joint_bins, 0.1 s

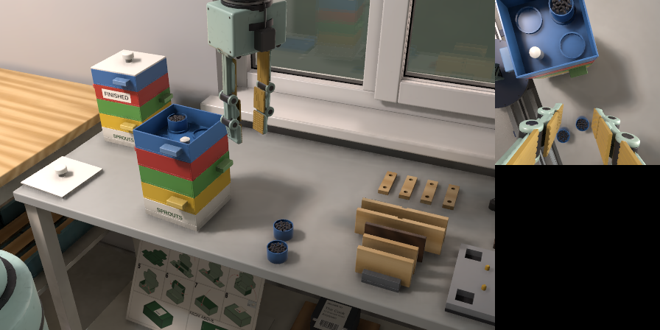R joints 29 18 122 3 40 85, 533 -273 240, 0 3 -100, 90 -44 -1, 50. Torso joints 37. Base. Camera -321 -714 739, 76 39 -52, 44 -90 -3

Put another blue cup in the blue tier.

134 134 129 128 120 110 72 128 128 128 128
